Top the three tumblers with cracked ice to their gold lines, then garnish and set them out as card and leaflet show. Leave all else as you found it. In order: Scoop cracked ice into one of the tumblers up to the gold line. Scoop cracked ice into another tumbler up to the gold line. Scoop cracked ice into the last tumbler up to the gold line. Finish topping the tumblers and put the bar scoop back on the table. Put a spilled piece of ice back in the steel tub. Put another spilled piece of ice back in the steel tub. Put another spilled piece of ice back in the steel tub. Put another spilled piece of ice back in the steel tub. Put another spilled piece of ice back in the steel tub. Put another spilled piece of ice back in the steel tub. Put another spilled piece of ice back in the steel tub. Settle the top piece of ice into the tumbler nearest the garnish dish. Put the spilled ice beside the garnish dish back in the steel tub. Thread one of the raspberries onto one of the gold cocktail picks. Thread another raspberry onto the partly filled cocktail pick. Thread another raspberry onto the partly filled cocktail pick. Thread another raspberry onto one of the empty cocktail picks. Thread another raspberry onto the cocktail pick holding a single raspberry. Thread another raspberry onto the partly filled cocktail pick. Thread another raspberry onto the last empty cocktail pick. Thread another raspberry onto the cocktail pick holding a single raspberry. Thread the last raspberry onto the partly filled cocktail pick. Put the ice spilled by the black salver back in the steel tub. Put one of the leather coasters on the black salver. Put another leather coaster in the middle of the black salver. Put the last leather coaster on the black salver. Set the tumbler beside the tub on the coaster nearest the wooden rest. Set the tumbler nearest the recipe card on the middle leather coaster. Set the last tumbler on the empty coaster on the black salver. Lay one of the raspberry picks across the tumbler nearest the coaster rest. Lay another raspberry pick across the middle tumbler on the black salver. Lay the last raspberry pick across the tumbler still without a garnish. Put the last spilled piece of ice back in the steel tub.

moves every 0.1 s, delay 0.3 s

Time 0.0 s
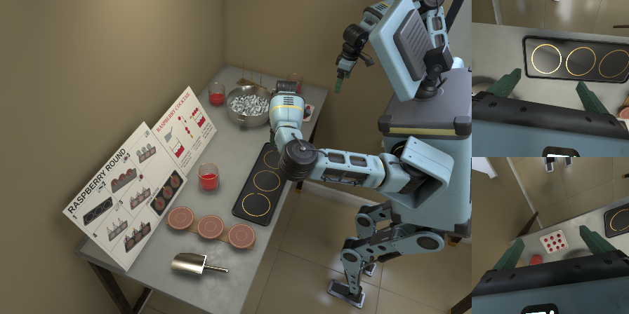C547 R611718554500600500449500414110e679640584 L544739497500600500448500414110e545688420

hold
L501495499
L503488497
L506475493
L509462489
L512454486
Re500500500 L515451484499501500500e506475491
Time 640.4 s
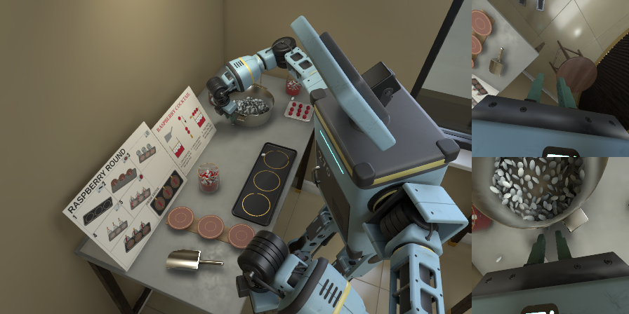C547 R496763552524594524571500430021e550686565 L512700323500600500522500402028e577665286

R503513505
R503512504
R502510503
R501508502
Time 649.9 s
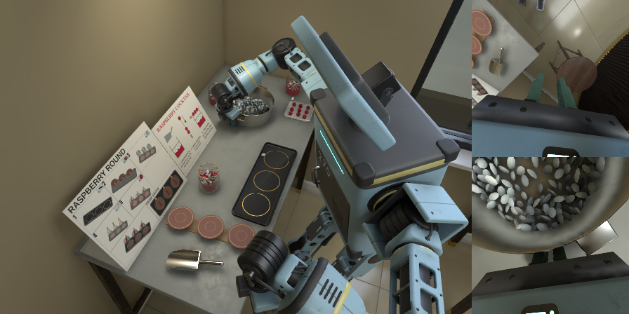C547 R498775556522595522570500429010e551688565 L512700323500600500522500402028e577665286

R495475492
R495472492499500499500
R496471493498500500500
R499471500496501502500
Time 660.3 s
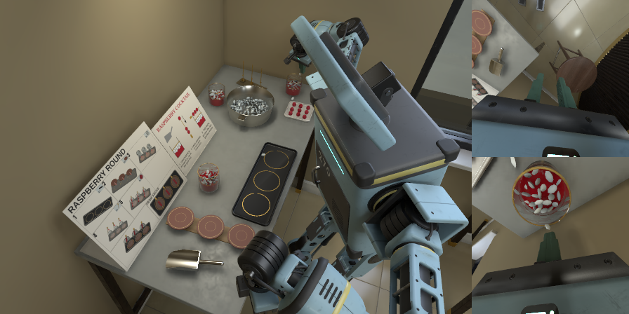C547 R586751631524594525428500569000e611665561 L512700323500600500522500402028e577665286

R498499497
R497500496
R496500496
R496500497
R497500497
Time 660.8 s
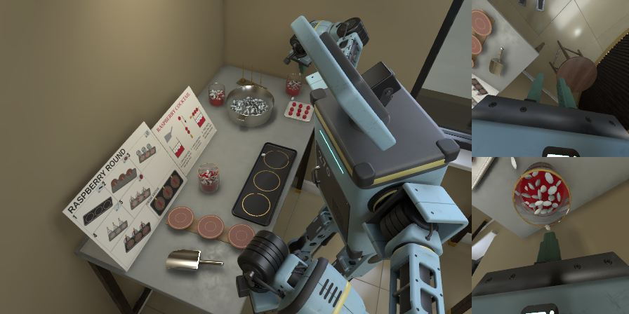C547 R586751631524594525428500569000e611664561 L512700323500600500522500402028e577665286

R497500496
R497500496
R497501497
hold
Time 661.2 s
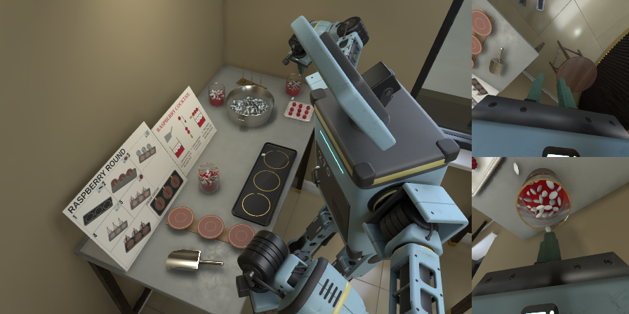C547 R584751629524594525428500569000e611664561 L512700323500600500522500402028e577665286

hold
R500500500
hold
hold
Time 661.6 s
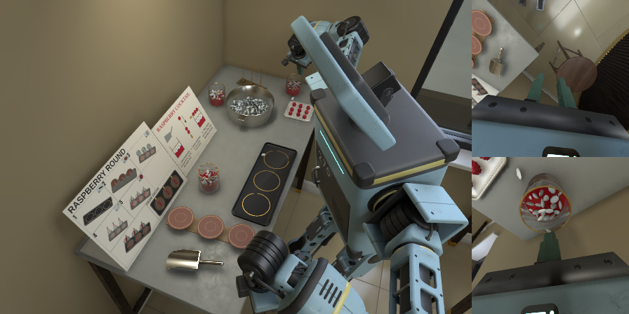C547 R583751628524594525428500569000e611663561 L512700323500600500522500402028e577665286

hold
hold
hold
hold
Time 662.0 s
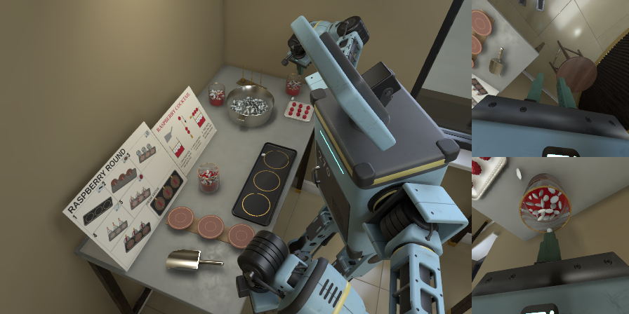C547 R583751628524594525428500569000e611663561 L512700323500600500522500402028e577665286

hold
hold
hold
hold
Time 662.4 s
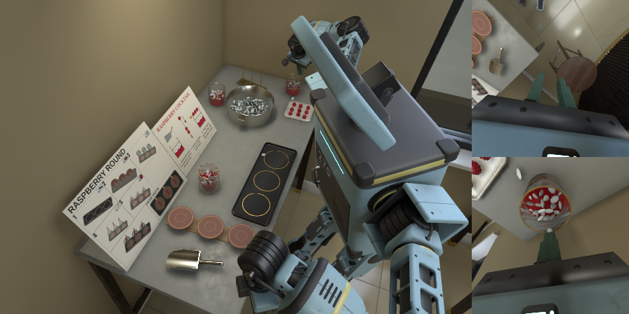C547 R583751628524594525428500569000e611663561 L512700323500600500522500402028e577665286

hold
hold
hold
hold
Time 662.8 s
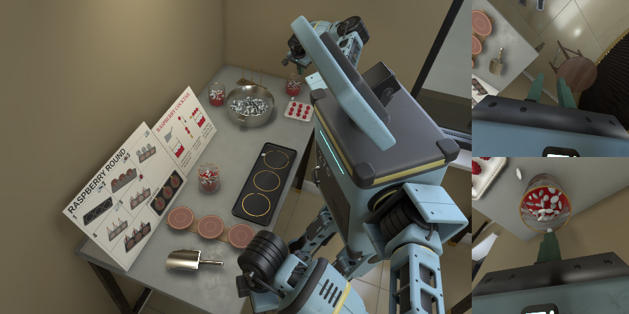C547 R583751628524594525428500569000e611663561 L512700323500600500522500402028e577665286

hold
hold
hold
hold
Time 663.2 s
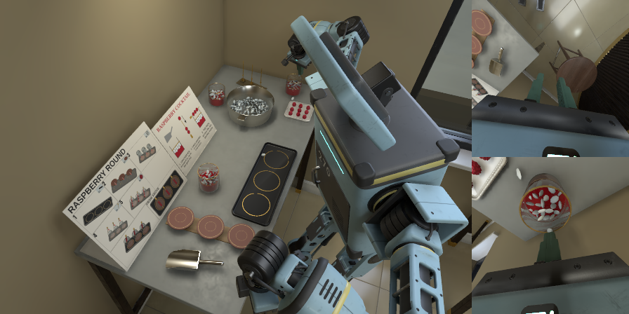C547 R583751628524594525428500569000e611663561 L512700323500600500522500402028e577665286

hold
hold
R499500499
R497500498
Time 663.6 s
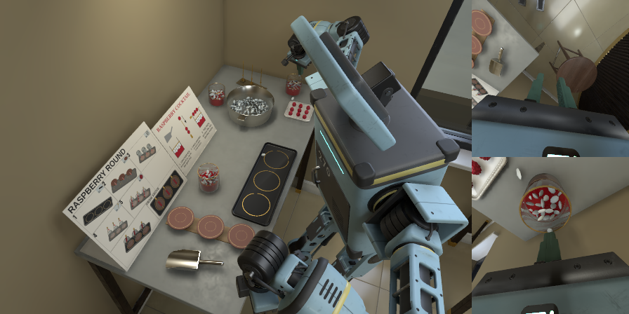C547 R583751628524594525428500569000e611663561 L512700323500600500522500402028e577665286

R496500497
R496498496
R498490497
R499483498
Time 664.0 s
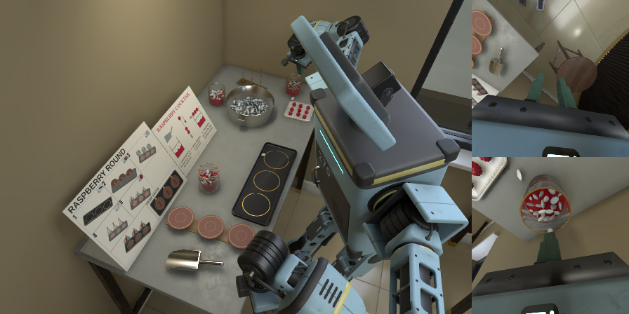C547 R583751628524594525428500569000e611663561 L512700323500600500522500402028e577665286

R499481498
R499484498e504495497
R500490500
hold
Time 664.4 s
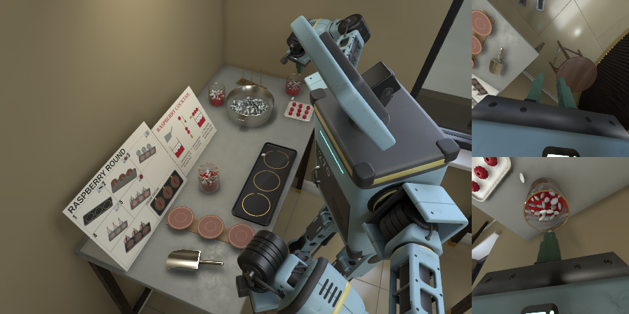C547 R582747626524594525428500569000e611660560 L512700323500600500522500402028e577665286

hold
hold
R500502500499499501510
R500503501498498502513
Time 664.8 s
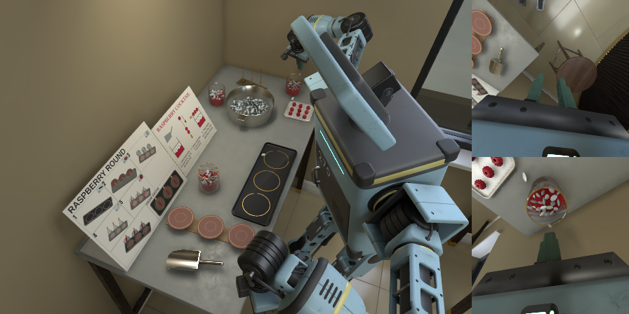C547 R581742626524594525428500569000e612659559 L512700323500600500522500402028e577665286

R501505502497497503500
R501506502496496504506
R501506501495496504500
R501506501495496504505
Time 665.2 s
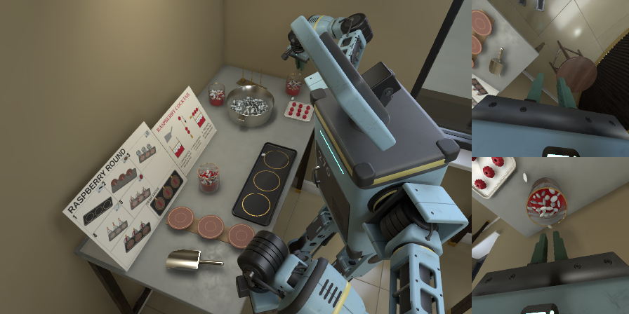C547 R581743626522595524427500568013e613659559 L512700323500600500522500402028e577665286

R500506502496496504500
R500507502496496504500
R501508501497497503500
R501509500498498501500
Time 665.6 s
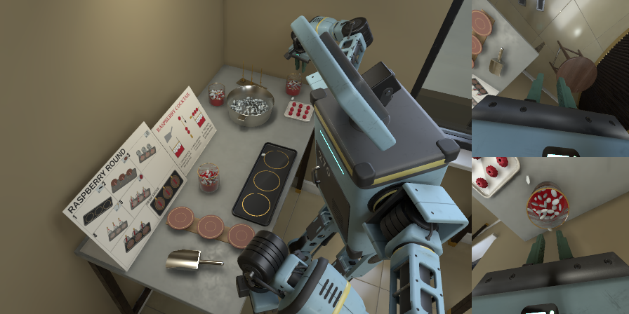C547 R582746627515597517422500563024e614663559 L512700323500600500522500402028e577665286

R500508500
R500506500
R500503500
R500501500
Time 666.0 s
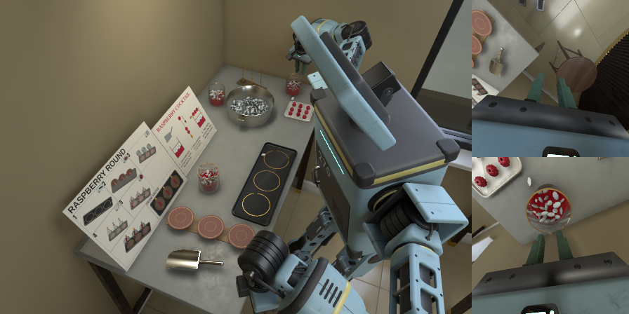C547 R582750627511598514420501560024e615667560 L512700323500600500522500402028e577665286

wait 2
R500501500
R500502500
R500503500
R500503501
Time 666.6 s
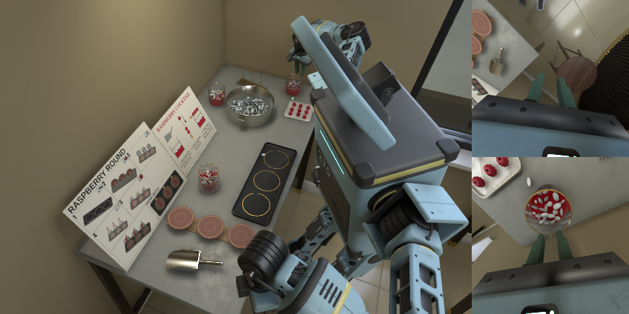C547 R582751627511598514420501560024e614668560 L512700323500600500522500402028e577665286

R500503500
R500504500
R500504500
R500500500
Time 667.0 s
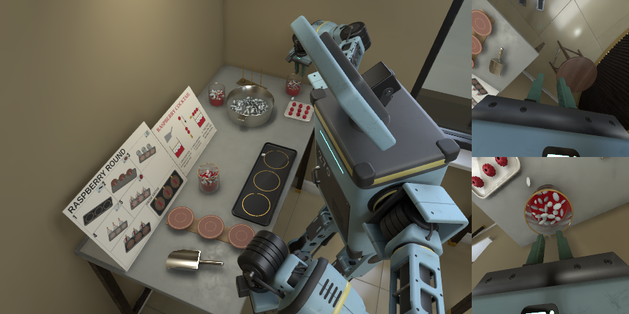C547 R582752628511598514420501560024e614668560 L512700323500600500522500402028e577665286

hold
hold
hold
hold
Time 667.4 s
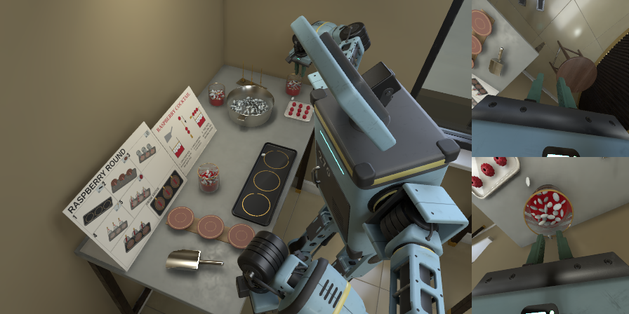C547 R582753627511598514420501560024e614669561 L512700323500600500522500402028e577665286

hold
hold
hold
hold
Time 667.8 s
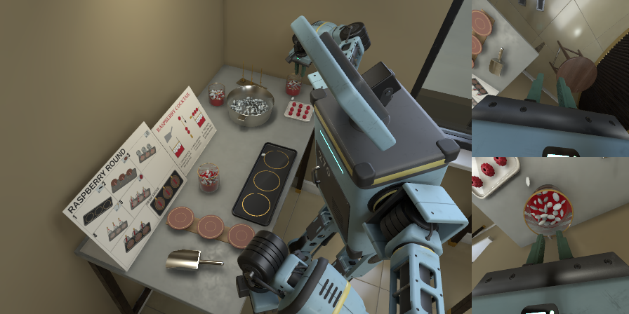C547 R582753628511598514420501560024e614669561 L512700323500600500522500402028e577665286

hold
R500500500500500500497
hold
R499500500500500500497
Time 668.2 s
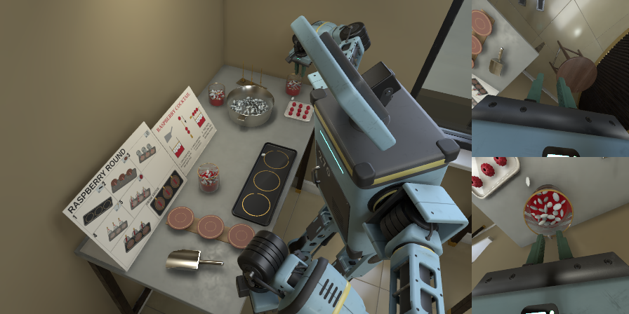C547 R582753628511598514420501560024e614669561 L512700323500600500522500402028e577665286

hold
R500500500500500500497
hold
R500500500500500500497
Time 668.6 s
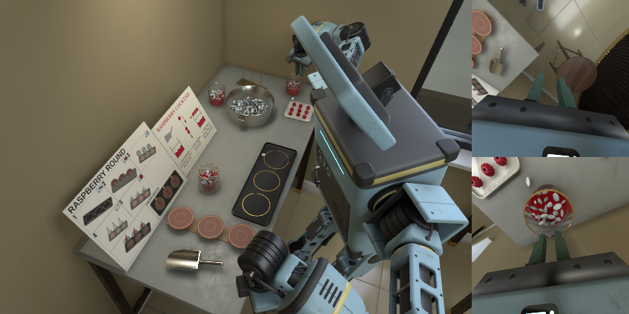C547 R582753628511598514420501560018e614669561 L512700323500600500522500402028e577665286

R500500500
R500500500500500500497
hold
R500500500500500500497
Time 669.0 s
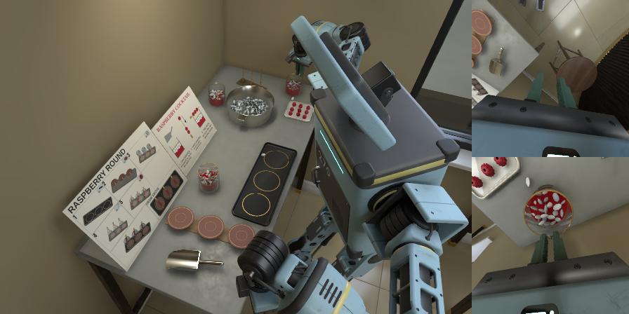C547 R582753628511598514420501560012e614668561 L512700323500600500522500402028e577665286

hold
hold
hold
hold
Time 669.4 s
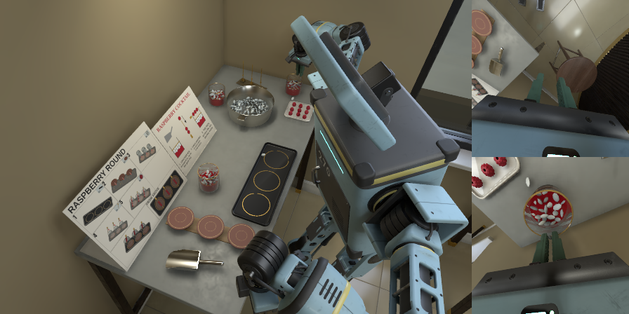C547 R582753628511598514420501560008e614668561 L512700323500600500522500402028e577665286

hold
hold
hold
hold
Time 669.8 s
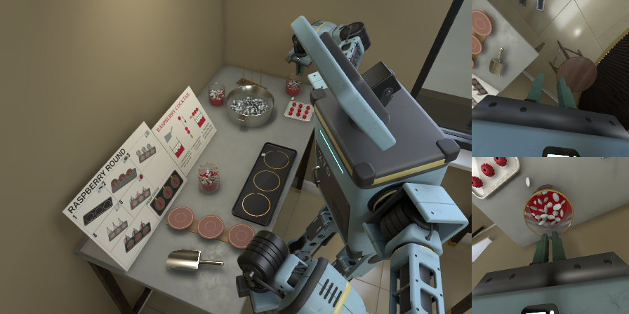C547 R582753628511598514420501560008e614668561 L512700323500600500522500402028e577665286

hold
hold
hold
hold
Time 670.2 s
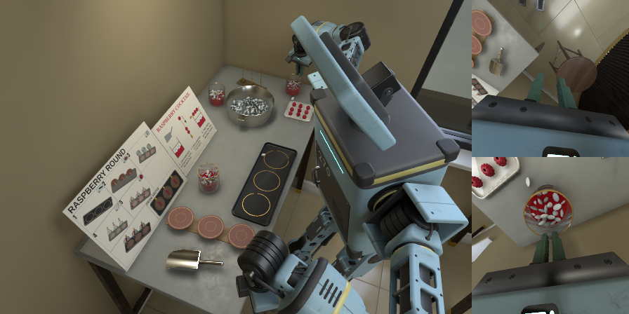C547 R582753628511598514420501560008e614668561 L512700323500600500522500402028e577665286

hold
hold
hold
hold
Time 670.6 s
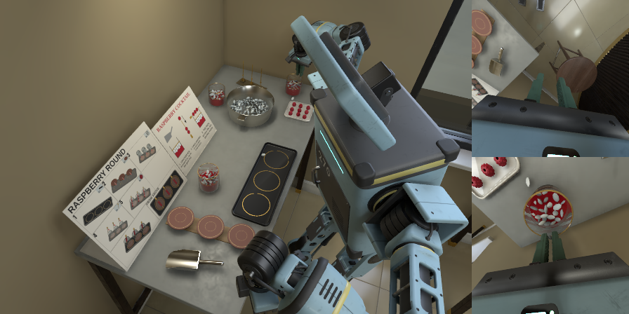C547 R582753628511598514420501560008e614668561 L512700323500600500522500402028e577665286

R500498500
R500496499
R499495498
R497494497
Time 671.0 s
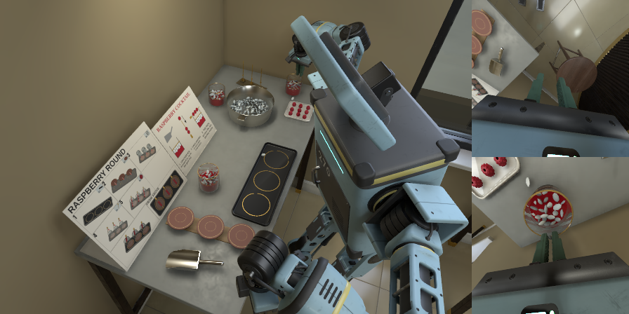C547 R582753628511598514420501560008e614668561 L512700323500600500522500402028e577665286

R494495494
R490497491
R487499489
R486501488
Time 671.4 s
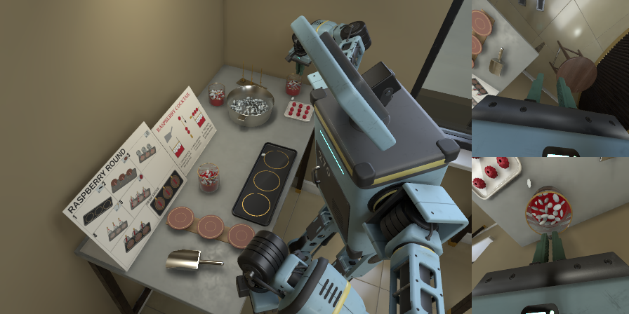C547 R582751627511598514420501560008e614667560 L512700323500600500522500402028e577665286

R489505489
R493509492
R496513497
R498515499
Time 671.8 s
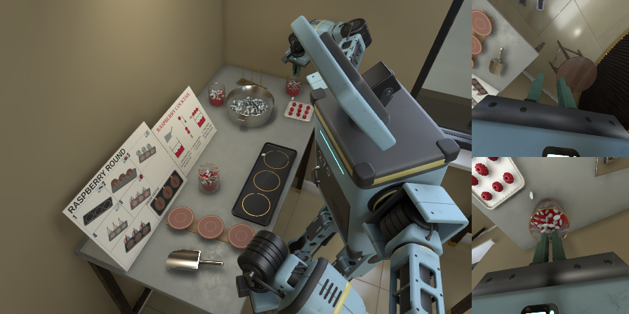C547 R576750622511598514420500560008e614664560 L512700323500600500522500402028e577665286

R500513500
R500509500
Re501505500
R500501500
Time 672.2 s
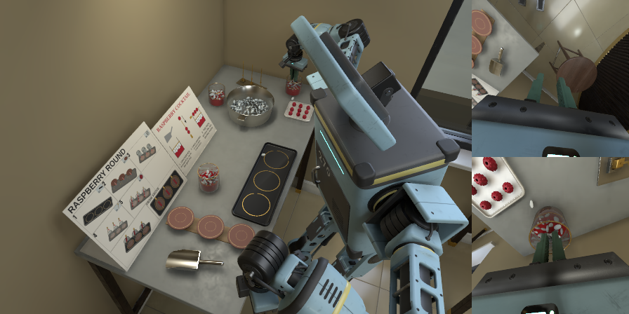C547 R574756620511598514420501560008e612666561 L512700323500600500522500402028e577665286

hold
hold
hold
hold
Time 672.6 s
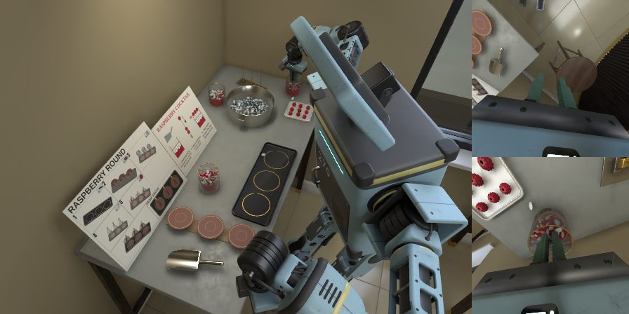C547 R574758620511598514420501560008e612668561 L512700323500600500522500402028e577665286

R500500500500500500512
hold
hold
hold
hold
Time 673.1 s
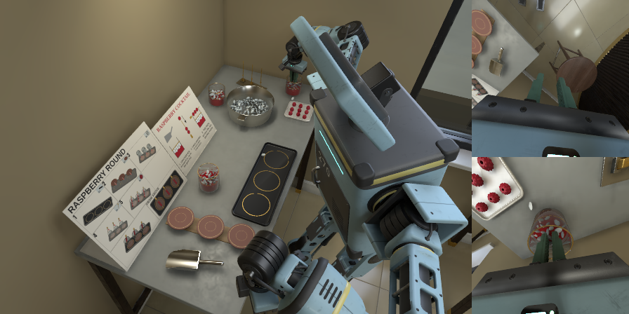C547 R574758620511598514420500560010e612668561 L512700323500600500522500402028e577665286

hold
hold
hold
hold
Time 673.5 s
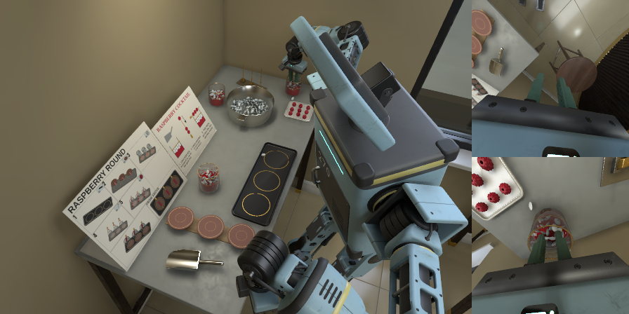C547 R574758620511598514420500560020e612668561 L512700323500600500522500402028e577665286

hold
R500495500
R500489500
R501481500
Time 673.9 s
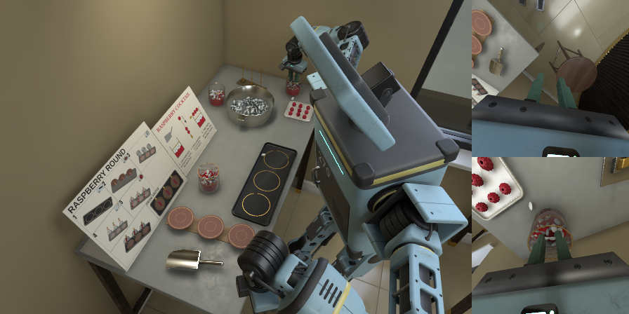C547 R574758620511598514420500560020e612668561 L512700323500600500522500402028e577665286

R500475500
R497475498500499500500
R493480495500497500503
R485492489501492499500e502495498
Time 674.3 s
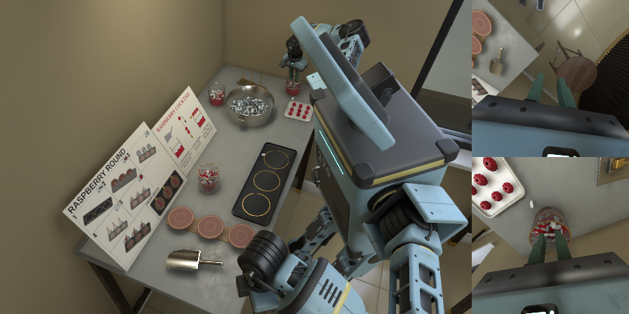C547 R574755620511598514420500560020e613665560 L512700323500600500522500402028e577665286

R477505483502488499500
R475515478503485499500
R479521475503483499500
R489523476503483499500
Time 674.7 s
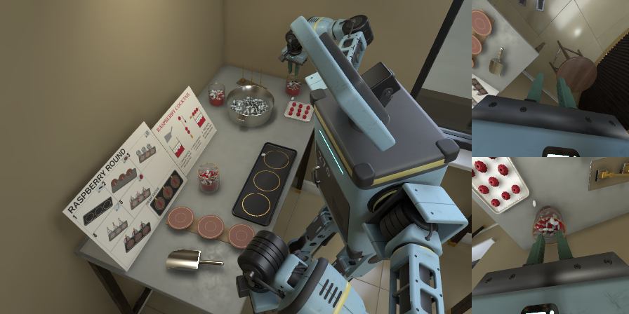C547 R571745617511598515416500555023e614661559 L512700323500600500522500402028e577665286

R502524480503483499500
R517521486503483500500e516502492
R527516490502484500500
R526509494502489500500e514492490
